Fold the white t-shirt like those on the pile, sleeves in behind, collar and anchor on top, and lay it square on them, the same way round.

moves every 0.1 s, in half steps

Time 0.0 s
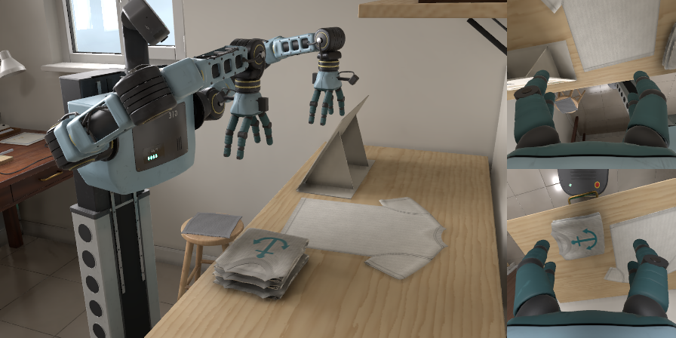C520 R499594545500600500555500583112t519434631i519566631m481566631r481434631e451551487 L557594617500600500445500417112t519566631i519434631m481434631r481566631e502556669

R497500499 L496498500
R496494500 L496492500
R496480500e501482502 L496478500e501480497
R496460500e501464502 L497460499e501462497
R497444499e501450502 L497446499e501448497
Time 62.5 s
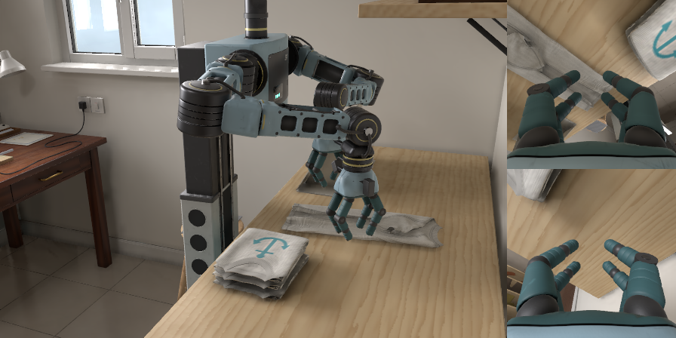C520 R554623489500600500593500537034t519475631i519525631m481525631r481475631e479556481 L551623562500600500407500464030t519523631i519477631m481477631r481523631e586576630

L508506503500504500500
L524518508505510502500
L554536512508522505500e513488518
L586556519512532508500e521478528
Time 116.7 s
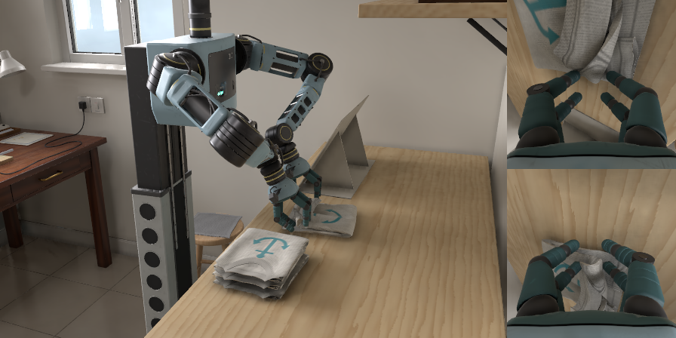C520 R533660574544589485415546525037t519473631i519526631m481529631r481472631e492581514 L546660619543589485415546525043t518531631i519472631m481473631r481527631e555570682

R500496500504500511500m500506500r500493500 L500494500504500511500t500503500i500493500
R500494500505500513500m500501500 L500494500506500515500
R500494500506500517500r500501500 L502494499506500517500i500501500
R503492501506500517500m500499500r500501500 L504494499506500517500
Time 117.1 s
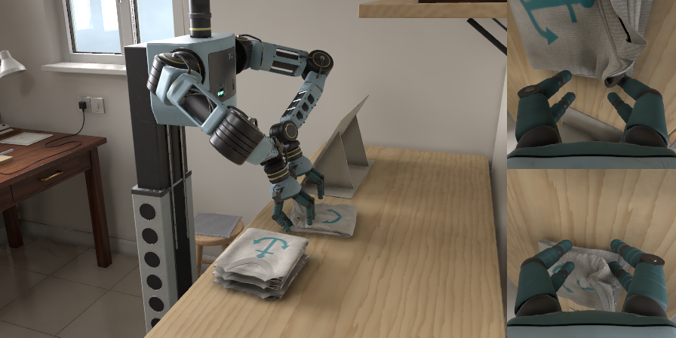C520 R533660574537592488412539526052t519466631i519534631m481535631r481465631e492580513 L546659618537592488412539527053t518535631i519465631m481467631r481534631e555568682

R504492500505500519500 L506494498505500518500i500501500
R504494500507500519500 L507494497505500519500
R506494500507500519500 L509492496507500519500
R506492500507500519500 L509492495507500519500
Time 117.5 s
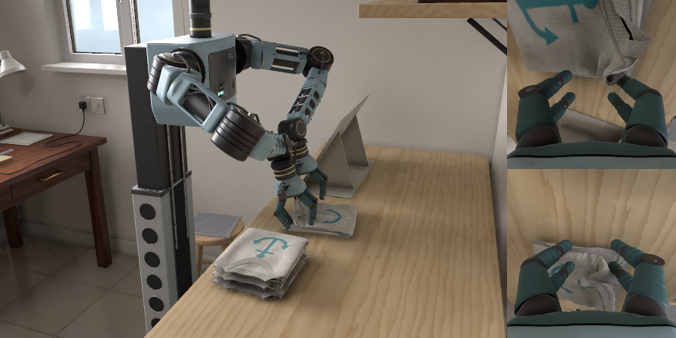C520 R533659574527596491408528527052t519466631i519534631m481534631r481465631e493577512 L547659618527596491408529528053t518534631i519466631m481466631r481534631e556565683

R506492500506500517500 L509492495507500519500
R507492502506500517500 L508492493505500518500e503480492
R504494500
L501494497502500506500
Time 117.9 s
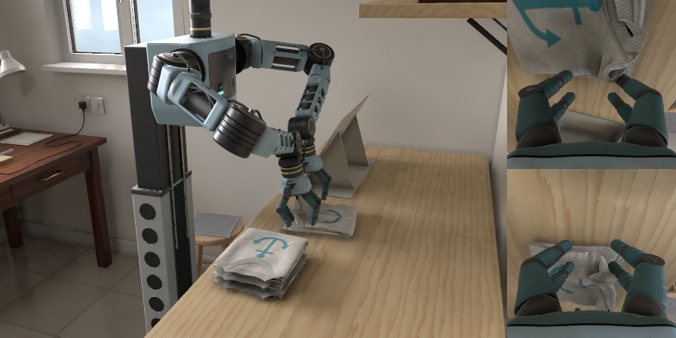C520 R535658574518598494406519528052t519466631i519534631m481534631r481466631e494576513 L548658617518598494406519529052t518534631i519466631m481466631r481534631e556562682

R498498501501500502500 L500498500
R498498501 L498498501
hold
hold
hold
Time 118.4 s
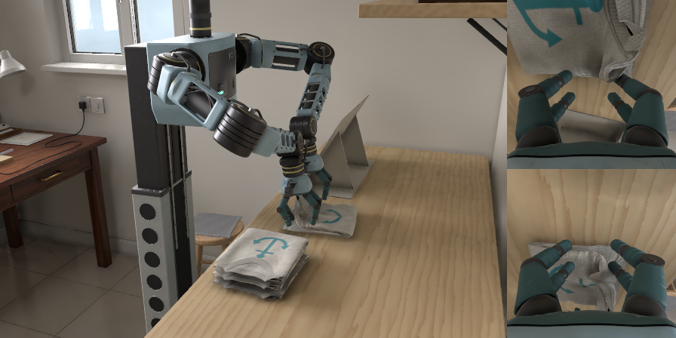C520 R535657574517598495406518528052t519466631i519534631m481534631r481466631e494576513 L548657617517598494406518529052t518534631i519466631m481466631r481534631e556562682

R494500507501500508500 L493500503503500507500
R490500514503500514500 L486502503503500514500
R486500518505500519500 L482502505505500519500
R482500520507500519500 L479502506505500519500
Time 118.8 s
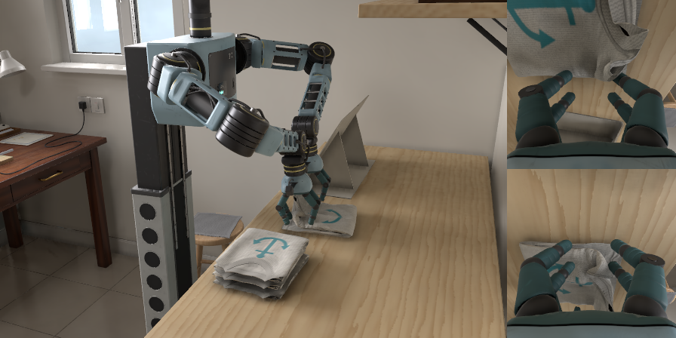C520 R533658576509600496405510528052t519466631i519534631m481534631r481466631e495576514 L546658617509599496405510529052t518534631i519466631m481466631r481534631e556562682

R477500519506500515500 L477500507506498515500
R473500519504500511500e507500506 L471500509504498511500
R470500518503500507500e506500504 L467500510503500507500
R468502516502500506500 L466502511503500507500
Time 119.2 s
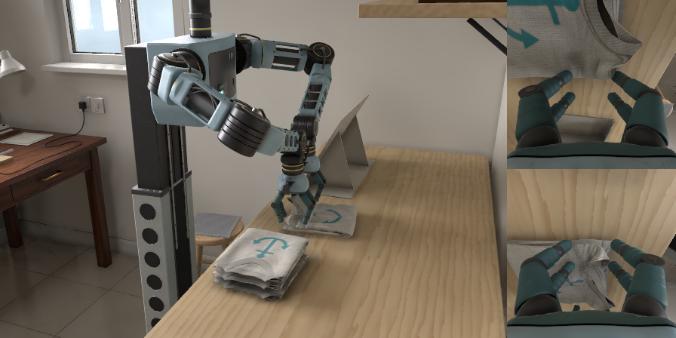C520 R529658579503600499404503529052t519466631i519534631m481534631r481466631e496576515 L542658619503600499404503529052t518534631i519466631m481466631r481534631e556562682

R465502515502500506500 L464502512502500506500
R464502513502500506500 L464500512502500506500
R463502514 L462500512
R461500515 L461500510
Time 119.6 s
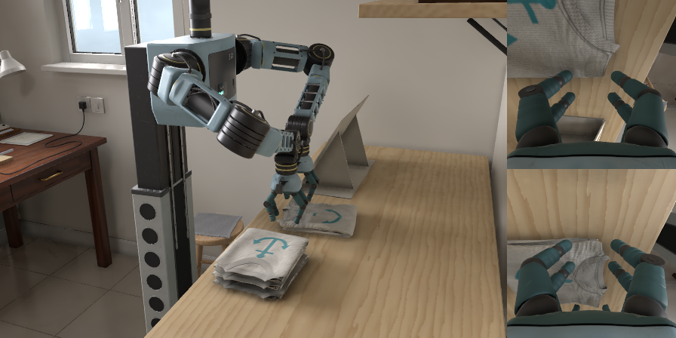C520 R523658581500600500404500529052t519466631i519534631m481534631r481466631e496577515 L536658621500600500404500529052t518534631i519466631m481466631r481534631e556563683

R459502516 L459502511
R459500516 L457502512
R461502515 L460502513
R462500512 L462500512
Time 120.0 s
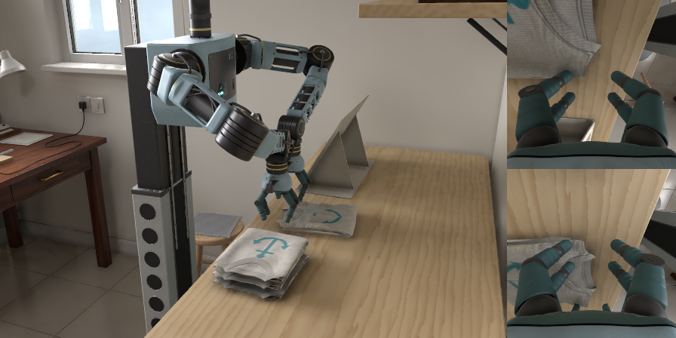C520 R517659584500600500404500529052t519466631i519534631m481534631r481466631e495578515 L530659623500600500404500529052t518534631i519466631m481466631r481534631e556564683

R467500508 L467500510
R472500504 L472498511
R478494500 L479494508
R483486496 L484486508
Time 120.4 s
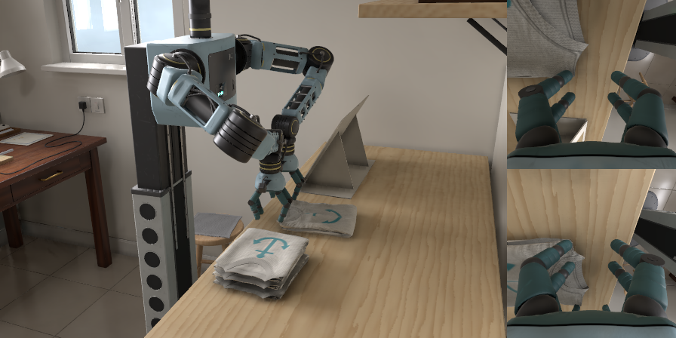C520 R513658584500600500404500529052t519466631i519534631m481534631r481466631e494579514 L525658624500600500404500529052t518534631i519466631m481466631r481534631e556565683

R487472494 L490474508
R488462492 L493462509
R488450492 L495450510
R490448491 L497448510
